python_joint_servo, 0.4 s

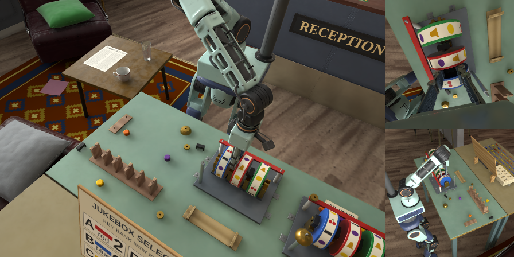R joints 19 48 63 112 -53 56 -15, 427 215 128, -1 0 -100, 100 -8 -1, 33. Torso joints 424. Base. Camera 941 279 855, -59 -27 -76, -46 88 5
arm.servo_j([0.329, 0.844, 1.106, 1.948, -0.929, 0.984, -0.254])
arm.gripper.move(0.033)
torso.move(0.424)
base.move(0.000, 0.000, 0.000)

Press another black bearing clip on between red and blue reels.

arm.servo_j([0.316, 0.857, 1.084, 1.954, -0.948, 0.963, -0.240])
arm.gripper.move(0.001)
